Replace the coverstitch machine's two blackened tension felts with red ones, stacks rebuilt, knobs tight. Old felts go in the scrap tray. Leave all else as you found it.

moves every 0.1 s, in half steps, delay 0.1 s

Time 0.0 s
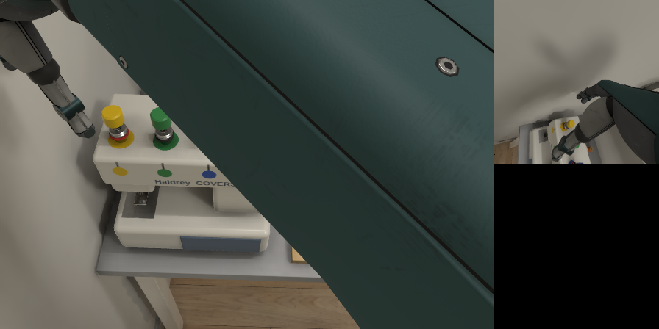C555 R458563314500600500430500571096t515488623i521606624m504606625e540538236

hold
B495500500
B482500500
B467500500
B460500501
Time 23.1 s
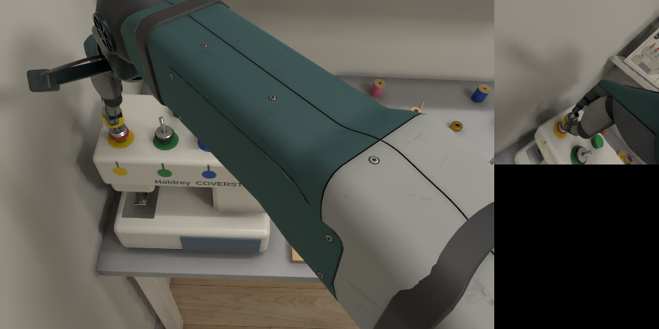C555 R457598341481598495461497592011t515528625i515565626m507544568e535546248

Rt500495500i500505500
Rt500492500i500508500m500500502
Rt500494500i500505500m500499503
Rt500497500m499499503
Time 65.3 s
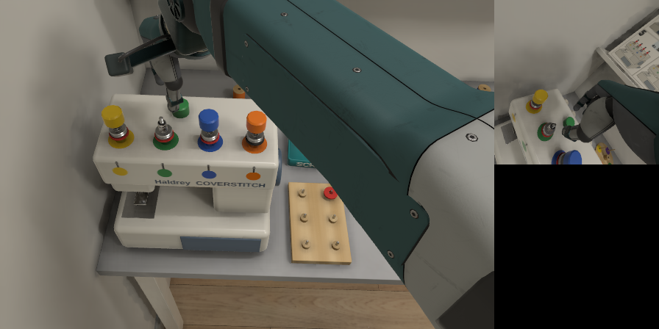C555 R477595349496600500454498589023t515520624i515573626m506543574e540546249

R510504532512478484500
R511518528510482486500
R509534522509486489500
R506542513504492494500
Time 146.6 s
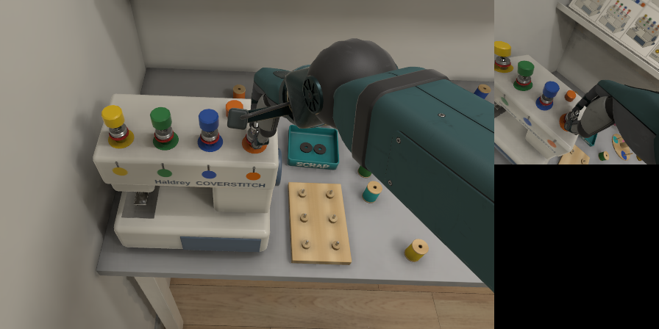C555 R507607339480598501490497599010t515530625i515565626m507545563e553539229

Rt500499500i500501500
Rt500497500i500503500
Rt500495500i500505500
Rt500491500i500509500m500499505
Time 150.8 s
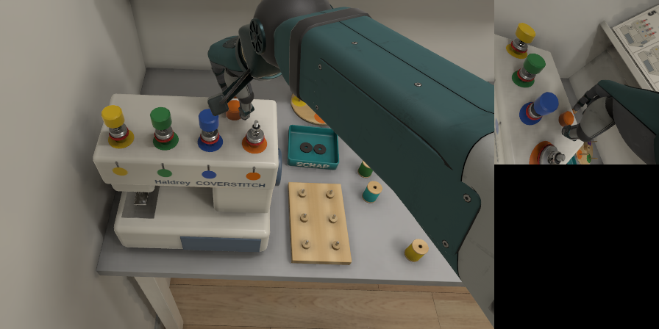C555 R499609354509599508449497586023t515521625i515574626m506543574e546543246

R499514498
R499508498
R500504500
hold
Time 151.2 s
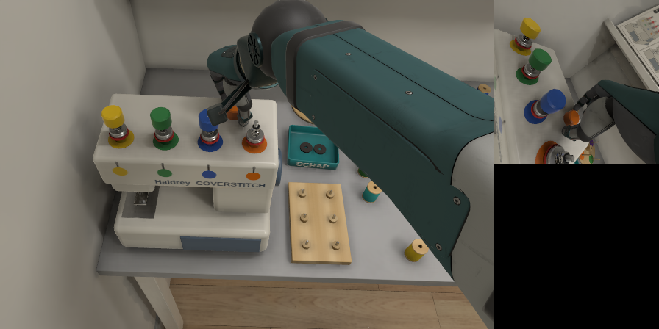C555 R499611354509599508448497586023t515520625i515574626m506543574e546544246

Rt500507500i500494500
hold
Ri500494500
Rt500506500i500493500
Rt500505500i500494500
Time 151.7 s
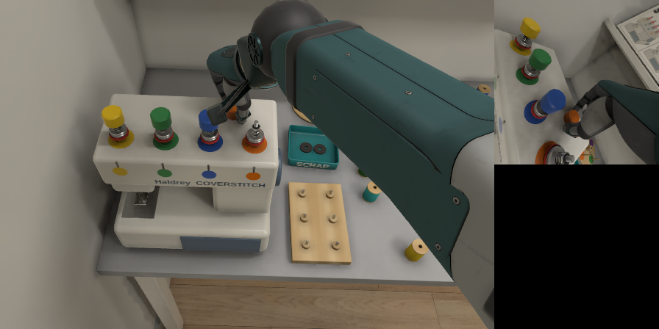C555 R499611354509599508448497586014t515527625i515568626m506543574e546544246

Rt500502499i500497499
R500502500t501505498i501494498m500500499
Rt501510497i502490497m500500497
Rt501512497i502489497
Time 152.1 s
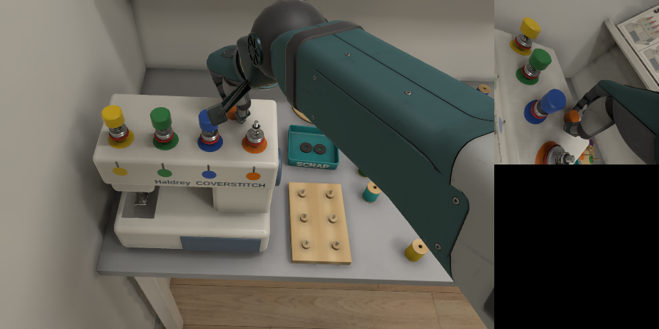C555 R499611354509599508448497586012t515528624i515565625m506543573e546544246

Ri501490497m500500497
Rm500500497
Rm500500497
Rm500500497
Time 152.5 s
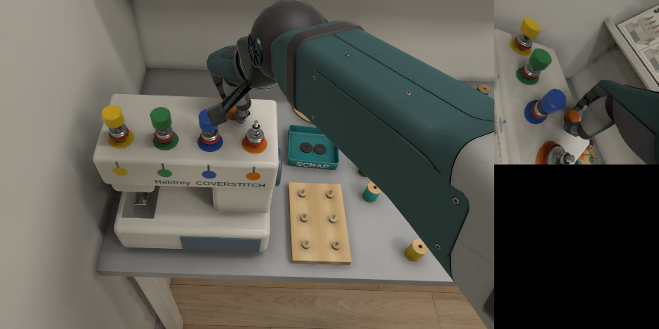C555 R499611354509599508448497586011t515528624i515565625m507543569e546544246

R500498500
R500486500m500500497
R500470500
R500450500m500500497
R501436497
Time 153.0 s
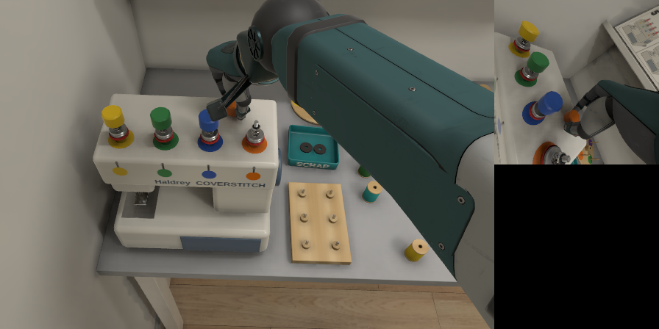C555 R499607354509599508448497586011t515528624i515565625m507544566e546543246

R509436482
R518450465m500501498
R528470449
R534488441500502500500
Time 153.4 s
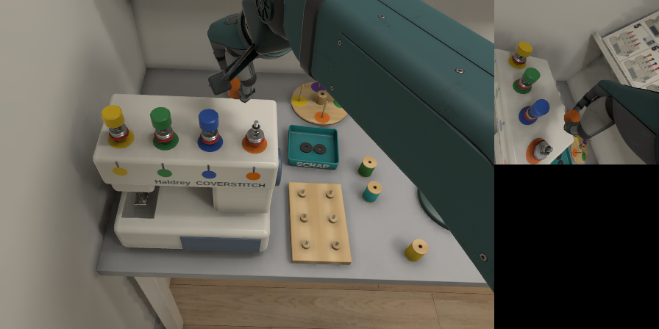C555 R501595349509599509448497586011t515528624i515565625m507544563e549541238

R530500448
R520506464
R510512484
R504512494
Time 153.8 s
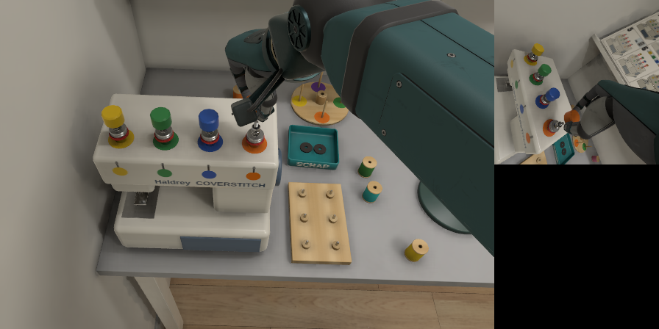C555 R506595340509599509449497586012t515528624i515565625m507544563e553539230

R501508497
R502506499
hold
hold
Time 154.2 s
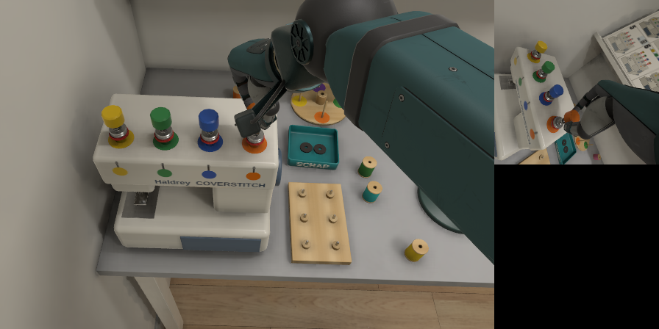C555 R507597339509599509449497586012t515528624i515565625m507544563e553539230

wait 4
R499502498
R499504498
R500506500
R500510500
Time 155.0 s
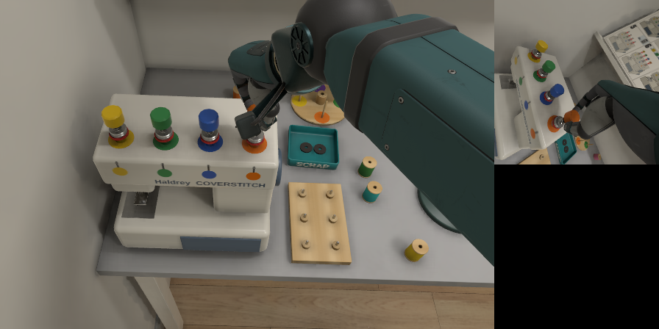C555 R507597339509599509449497586012t515528624i515565625m507544563e553539230

R500512500
R500510500
hold
R500502500
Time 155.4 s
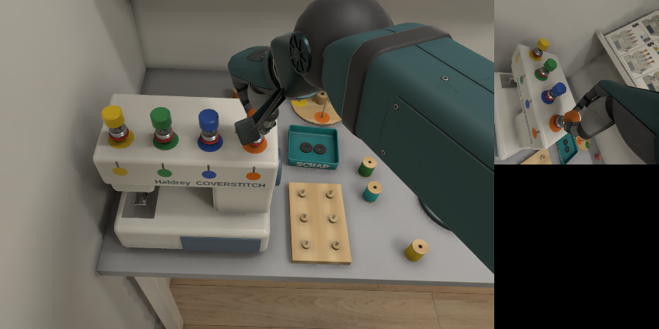C555 R507600339509599509449497586012t515528624i515565625m507544563e553539230

hold
hold
R500500500
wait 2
R503498501492522515500
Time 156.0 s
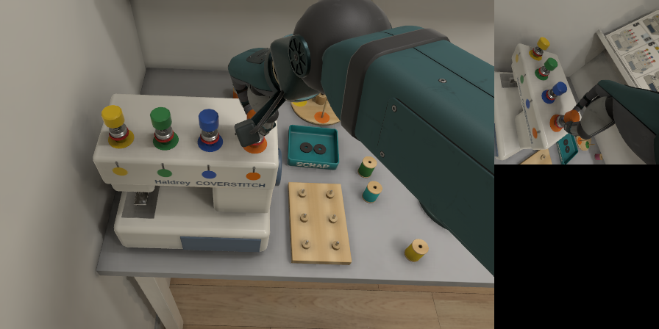C555 R507600339509599509449497586012t515528624i515565625m507544563e553539230

R505498503486544530500
R509500503485562545500
R511500501487568552500
R510502499494564552500
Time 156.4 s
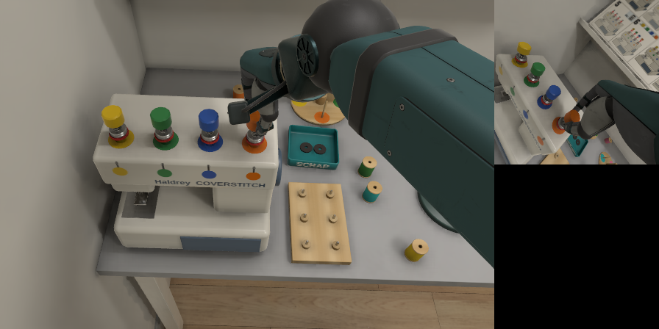C555 R507600339487599501481497598012t514528624i515565625m507544563e554538228

R510502499498552547500t501508498i501492498
R508500498500530527500t501503500i501497500
R504500501501512510500t500499500i500501500
R503500501501502502500t500497500i500503500
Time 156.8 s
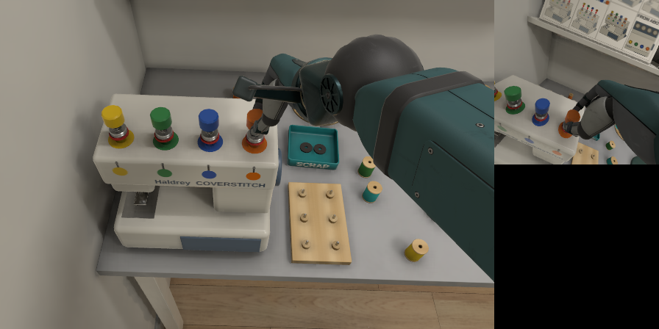C555 R507600339462592507513497599012t514528624i515566626m507544563e555538224

Rt501495500i500505500
Rt501491500i500508500m500499505
Rt501493500i500506500m500498507
Rt501496500i500503500m500499509
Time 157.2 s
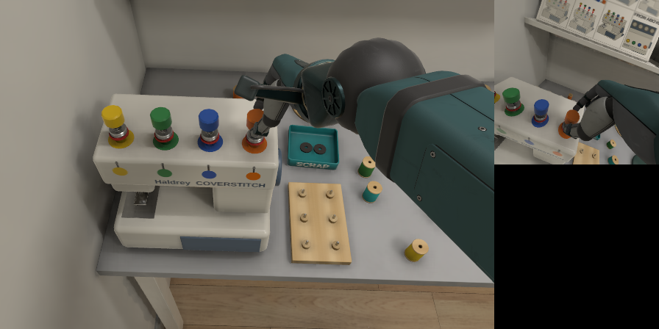C555 R507600340462592508513497599022t514521625i515573626m507544565e555538224

hold
Rm500501504
R500500500497498499500
R497500503489488485500m500500502
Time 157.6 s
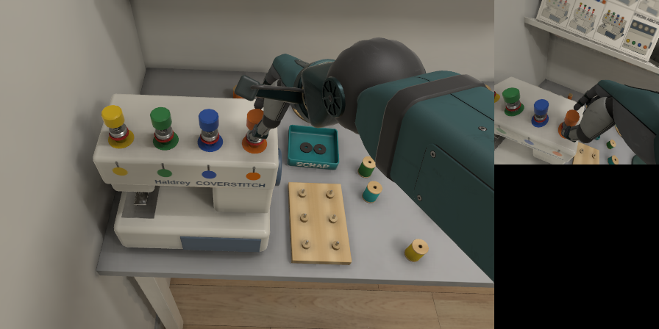C555 R507600339462592508513497599025t515519625i515574626m507543573e555538224

R494500506481476473500
R492500507477468467500
R493500504478468471500
R495498504486480481500
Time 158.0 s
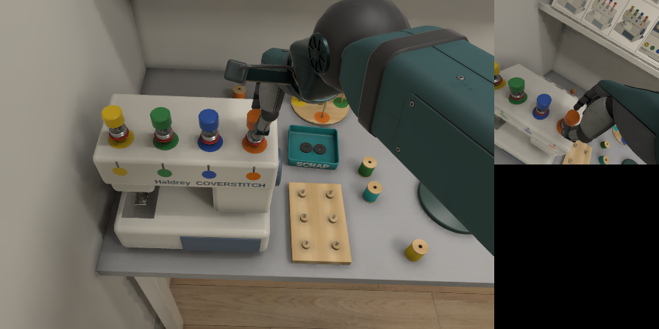C555 R507600340480597490496510599025t515519625i515574626m507543574e551540234

R497500503496492493500
hold
hold
R499500509
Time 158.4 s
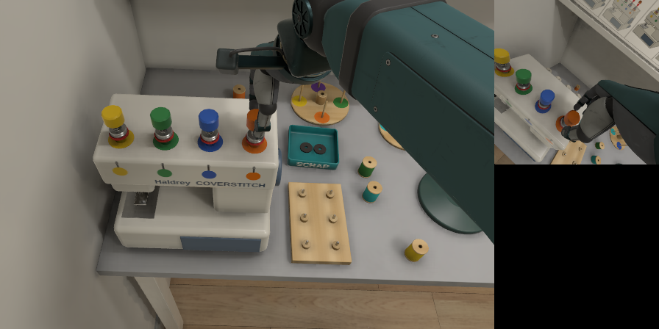C555 R507600340486598485491514599025t515519625i515574626m507543574e551540236

R495500518
R484500522500498500500
R471500522500496500500t500501500
R474500529
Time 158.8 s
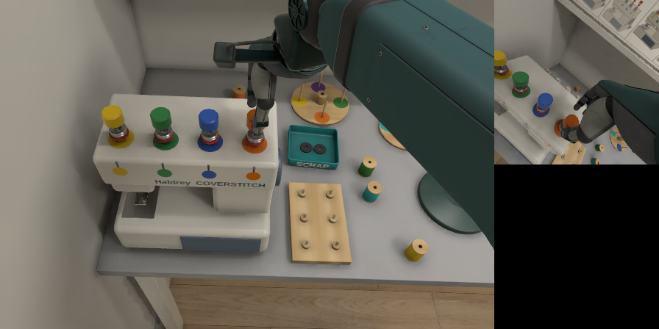C555 R505600343486598485490514599030t514514625i515574626m507543574e549541241

R488502540500502500500t502507499
R510502539500506500500t500510499
R531500530500508500500t497511499
R541500510500508500500t493508499
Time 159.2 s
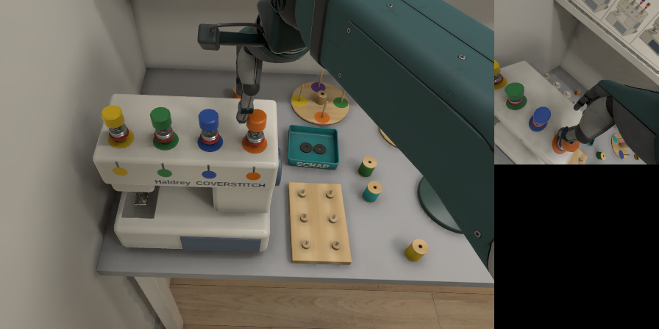C555 R504600350486598485492514599024t522520624i515574626m507543574e547543247

R541502489502506499500t492502500
R526500471t495498500
R511500461t497496500
R488500464500496500500t499494501
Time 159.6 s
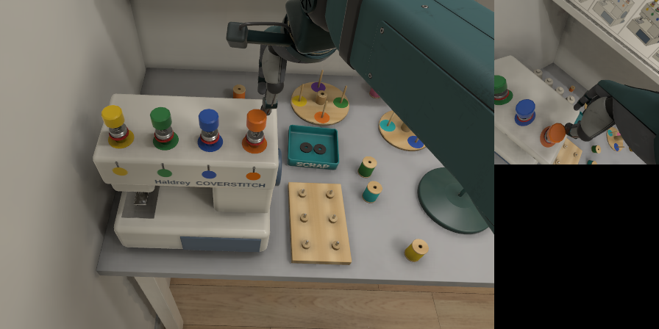C555 R511600347485598486495514599017t512527623i515574626m507543574e550541241

R470500472500492500500t502491501
R459500490500492500500t505491502
R457500510500492500500t510495501
R469502529t511501501
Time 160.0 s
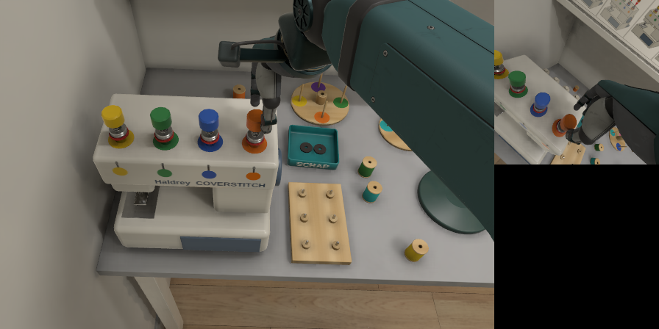C555 R505600343486598485490513599030t508514624i515574626m507543574e549541240

R488502542500502500500t509506500
R510500539500506500500t505509500
R529500531500508500500t500511499
R539500511500508500500t495509499
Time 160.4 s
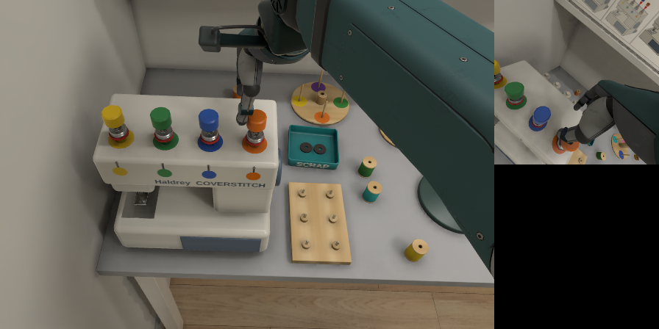C555 R504600350486598485491514599028t524516625i515574626m507543574e548543246

R541500491500506500500t493505500
R529500472t491499500
R511502461t490494501
R490504461500494500500t491488502
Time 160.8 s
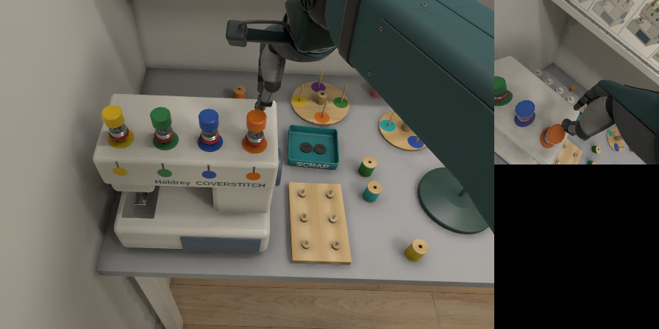C555 R510600348485598486495514599010t518533622i515574626m507543574e550541241

R471504467500492500500t496483503
R458502488500492500500t501483503
R454502508500492500500t508487502
R467504527t510496501
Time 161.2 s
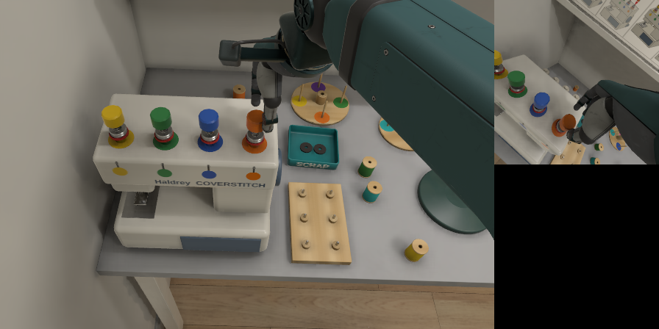C555 R505600343486598485490514599031t506513624i515574626m507543574e549541241

R489502539500502500500t510503500
R510500539500506500500t507508500
R529500531500508500500t502512500
R540500512500508500500t496514500
